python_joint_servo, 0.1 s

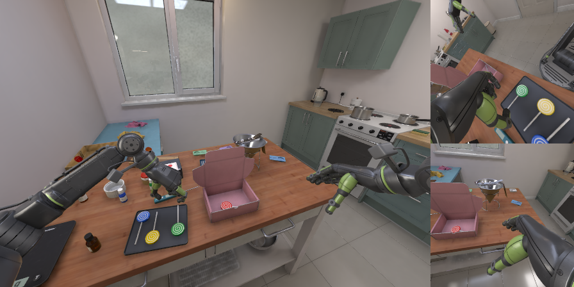R joints 53 79 -34 120 86 -65 54, 449 -272 193, 4 50 -87, 100 -8 0, 96, tips 15 -12 123, 21 106 124, 4 106 125, -13 107 122, -28 104 102. L joints 69 47 -53 96 101 -89 -47, 460 184 111, 2 7 -100, 5 100 7, 34, tips 16 -13 110, 15 -81 112, 6 -44 74, -10 -40 66, -21 -39 59. Torso joints 318. Base. Camera 113 6 520, 88 6 -47, 7 -100 0
right.servo_j([0.932, 1.373, -0.592, 2.094, 1.507, -1.137, 0.945])
right.gripper.move(0.096)
right.move_thumb(0.015, -0.012, 0.123)
right.move_index(0.021, 0.106, 0.124)
right.move_middle(0.004, 0.106, 0.125)
right.move_ring(-0.013, 0.107, 0.122)
right.move_little(-0.028, 0.104, 0.102)
left.servo_j([1.197, 0.822, -0.923, 1.671, 1.770, -1.559, -0.828])
left.gripper.move(0.034)
left.move_thumb(0.016, -0.013, 0.110)
left.move_index(0.015, -0.081, 0.112)
left.move_middle(0.006, -0.044, 0.074)
left.move_ring(-0.010, -0.040, 0.066)
left.move_little(-0.021, -0.039, 0.059)
torso.move(0.318)
base.move(0.000, 0.000, 0.000)

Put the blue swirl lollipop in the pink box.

right.servo_j([0.932, 1.374, -0.592, 2.095, 1.508, -1.136, 0.945])
left.servo_j([1.213, 0.820, -0.919, 1.497, 1.807, -1.691, -1.116])
left.gripper.move(0.035)
left.move_thumb(0.015, -0.013, 0.110)
left.move_index(0.015, -0.082, 0.112)
left.move_middle(0.006, -0.044, 0.073)
left.move_ring(-0.010, -0.041, 0.066)
